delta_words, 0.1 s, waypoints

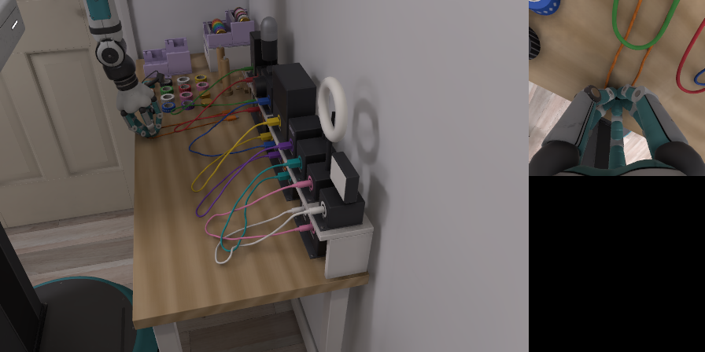R -342 666 1115, 21 98 5, -8 7 -99, 7, tips 0 -13 147, 12 -4 147, 8 10 147, -5 8 146, -9 -5 146. Base. Camera 682, -1 60 80, 100 2 0

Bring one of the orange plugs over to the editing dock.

R right 2 down 3 near 57 tipnear 1 open 1t500501499i498501499m499499499r496503502l496502502 B500500500
